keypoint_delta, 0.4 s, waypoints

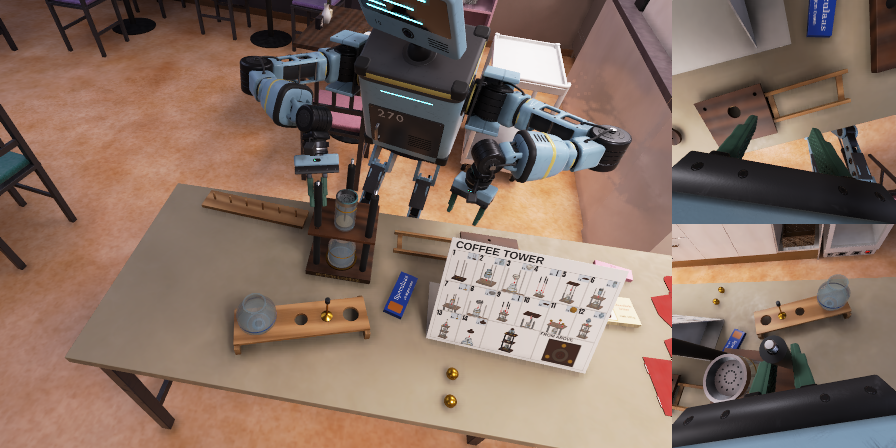R -12 705 711, 8 77 -64, -99 0 -12, 20. L 414 803 780, -1 100 -2, -78 0 62, 72. Base. Camera 993, 4 74 67, 100 -5 0

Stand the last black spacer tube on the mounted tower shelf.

R500514501516499502484499498 L500500500
